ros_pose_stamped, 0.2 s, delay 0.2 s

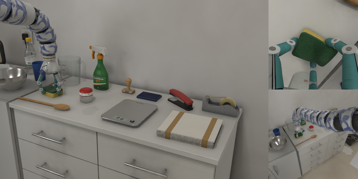R 815 -57 27, 0 0 -100, 16 99 0, 67, tips 0 -45 148, 35 19 149, -35 20 148. Camera -200 -1041 541, 83 43 -35, 47 -88 1
pose: {position: {x: 0.8147, y: -0.0571, z: 0.0273}, orientation: {x: 0.083, y: 0.997, z: 0.001, w: 0.001}}
gripper: {position: 0.0673}
thumb: {thumb_x: 0.0000, thumb_y: -0.0454, thumb_z: 0.1475}
index: {index_x: 0.0347, index_y: 0.0193, index_z: 0.1485}
middle: {middle_x: -0.0347, middle_y: 0.0197, middle_z: 0.1483}

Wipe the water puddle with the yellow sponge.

pose: {position: {x: 0.8142, y: -0.0576, z: 0.0803}, orientation: {x: 0.087, y: 0.996, z: 0.001, w: 0.001}}
gripper: {position: 0.1174}
thumb: {thumb_x: 0.0000, thumb_y: -0.0661, thumb_z: 0.1466}
index: {index_x: 0.0572, index_y: 0.0330, index_z: 0.1462}
middle: {middle_x: -0.0576, middle_y: 0.0328, middle_z: 0.1460}
